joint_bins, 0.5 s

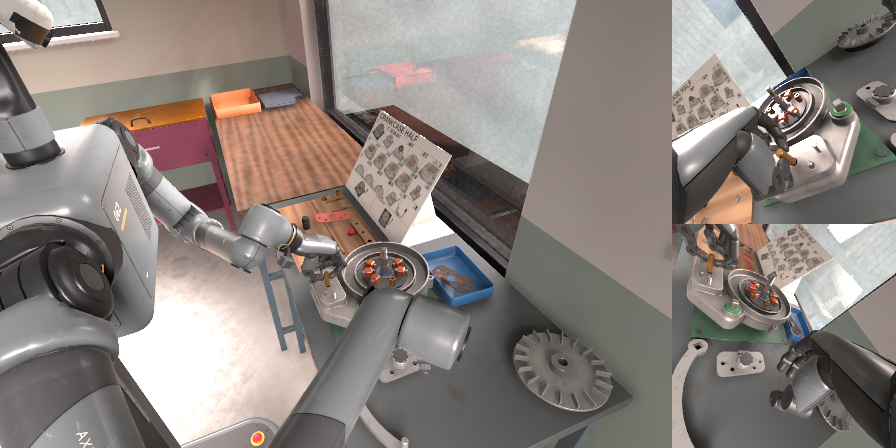R joints 17 70 -27 117 75 -54 -11, 533 -252 133, 1 -2 -100, 66 75 -1, 30, tips 17 24 123, 26 70 125, 6 70 124, -13 41 66. L joints 13 25 -57 124 -13 -94 70, 443 34 108, 5 -3 -100, -99 -14 -5, 1, tips 17 -32 107, 25 -55 109, 6 -44 67, -13 -42 59. Torso joints 759. Base. Camera 286 -575 702, 24 78 -58, 93 -35 -8

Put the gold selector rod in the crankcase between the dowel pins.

128 128 128 128 128 128 128 81 128 128 128 128 128 128 128 128 128 128 128 128 126 128 126 124 124 132 131 1 128 128 128 128 128 128 128 128 128 128 128 128 128 128 128 128
